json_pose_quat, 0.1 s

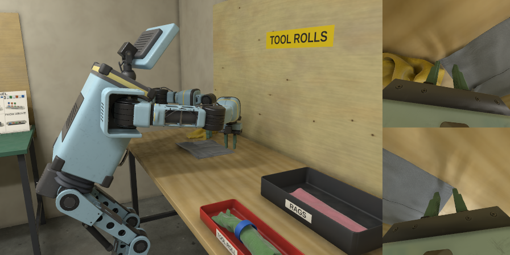R 609 -94 32, 1 0 -100, 70 -71 0, 31. L 604 146 31, -1 0 -100, -69 -72 1, 31. Base. Camera -137 -1403 501, 37 90 -24, 92 -38 -2
{"right": {"position": [0.609, -0.094, 0.032], "rotation": [0.001, -0.925, -0.380, -0.003], "gripper": 0.031}, "left": {"position": [0.604, 0.146, 0.031], "rotation": [0.002, 0.927, -0.375, -0.002], "gripper": 0.031}, "base": [0.000, 0.000, 0.000]}

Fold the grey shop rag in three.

{"right": {"position": [0.608, -0.096, 0.021]}, "left": {"position": [0.605, 0.145, 0.021]}}
